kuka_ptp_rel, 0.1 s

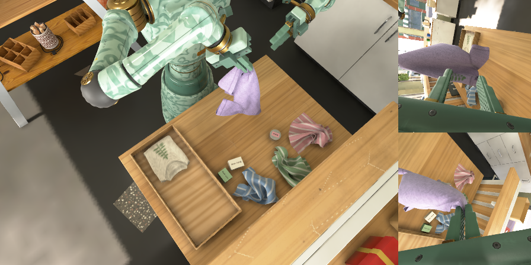R joints 109 45 -69 122 -115 89 -85, 458 -78 447, 42 49 -76, 48 59 65, 4. L joints 53 71 -45 125 -69 62 -162, 388 148 320, 1 -90 -44, 0 44 -90, 44. Torso joints 306. Base. Camera 699 -430 1011, -28 20 -94, 61 79 -1

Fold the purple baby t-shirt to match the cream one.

R: GRIP(1.0)
